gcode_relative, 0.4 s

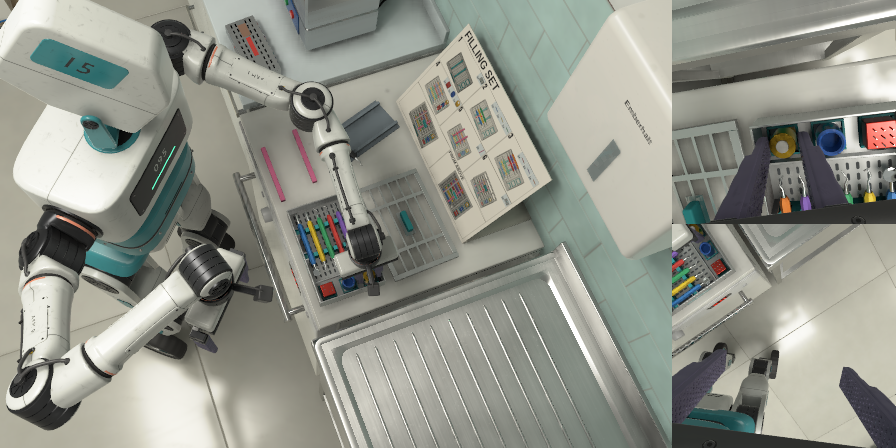R 376 -213 345, 0 0 -100, 0 -100 0, 128. L 582 45 33, 9 8 -99, -75 -65 -12, 32. Base. Camera 631 -430 1576, -10 34 -93, 93 36 3

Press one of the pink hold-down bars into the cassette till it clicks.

T2 G91 G1 X-13.1 Y8.8 Z33.3 A0.0 B0.0 C0.0 S32.2
